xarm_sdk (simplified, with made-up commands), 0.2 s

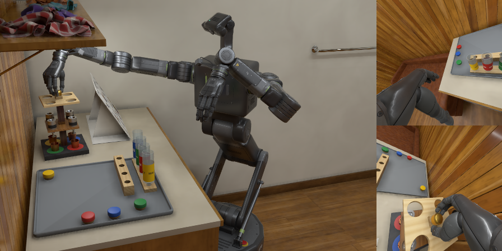R 554 -588 1111, 0 0 -100, 96 26 0, 34, tips 16 22 125, 24 71 126, 6 72 125, -10 40 66, -21 39 60. L 499 148 1135, 0 0 -100, -100 0 0, 96, tips 15 12 123, 21 -106 124, 4 -106 125, -13 -107 122, -28 -104 102. Base. Camera 1766 796 1665, -80 -46 -38, -50 86 1
right.set_servo_cartesian([554.4, -588.3, 1111.1, 180.0, -0.2, 105.3])
right.set_gripper_position(305)
right.move_thumb(15.6, 22.1, 124.5)
right.move_index(23.9, 71.4, 125.6)
right.move_middle(6.0, 71.9, 125.3)
right.move_ring(-9.9, 40.3, 65.9)
right.move_little(-21.3, 38.5, 59.6)
left.set_servo_cartesian([498.9, 148.5, 1135.0, 179.7, 0.0, -89.9])
left.set_gripper_position(850)
left.move_thumb(15.1, 12.0, 123.1)
left.move_index(21.1, -105.7, 124.2)
left.move_middle(4.0, -106.2, 125.3)
left.move_ring(-12.5, -106.9, 121.5)
left.move_little(-28.1, -104.4, 102.2)
base.move(0.0, 0.0, 0.0)

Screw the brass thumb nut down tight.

right.set_servo_cartesian([556.4, -587.7, 1111.4, 180.0, -0.2, 105.0])
right.set_gripper_position(246)
right.move_thumb(14.6, 26.1, 124.5)
right.move_index(23.9, 66.4, 125.6)
right.move_middle(6.0, 67.9, 125.3)
right.move_ring(-10.0, 40.3, 65.7)
right.move_little(-21.3, 39.0, 59.0)
left.set_servo_cartesian([499.1, 148.7, 1134.8, 179.7, 0.1, -89.9])
